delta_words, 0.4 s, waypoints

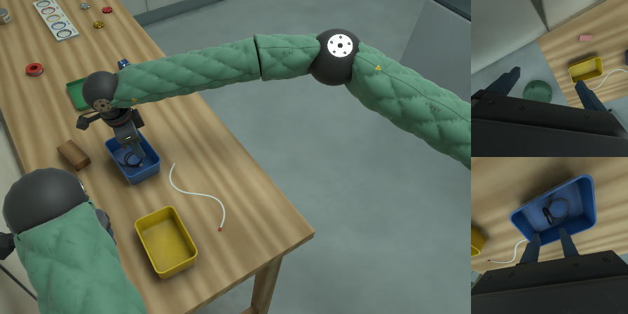R -237 784 654, 17 98 8, -40 0 91, 38. L -200 589 229, 0 100 0, 10 0 100, 110. Camera 1681, 2 78 62, 100 -2 0

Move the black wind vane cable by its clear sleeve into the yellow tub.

R down 57 away 2 ccw 1 L right 0 tipaway 0
